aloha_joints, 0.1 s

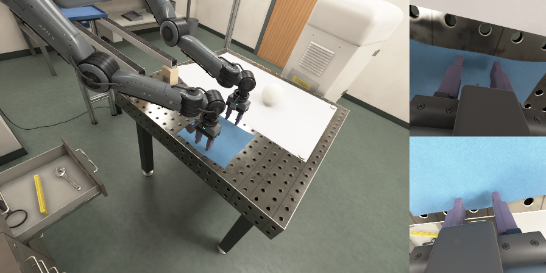R joints 31 -9 -17 55 -20 -87 -37, 565 -45 830, -1 0 -100, 97 -25 0, 45. L joints 40 -9 -3 41 33 -81 52, 621 172 831, 0 0 -100, 97 -25 0, 45. Torso joints 514. Base. Camera 701 -565 1425, -18 68 -72, 90 41 16
[0.704, -0.165, -0.057, 0.717, 0.574, -1.410, 0.900, 0.48, 0.548, -0.162, -0.289, 0.954, -0.341, -1.526, -0.643, 0.47, 0.514, 0.000, 0.000, 0.000]

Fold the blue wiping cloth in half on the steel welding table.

[0.717, -0.171, -0.023, 0.654, 0.538, -1.347, 0.919, 0.48, 0.555, -0.157, -0.304, 0.905, -0.331, -1.475, -0.644, 0.47, 0.514, 0.000, 0.000, 0.000]
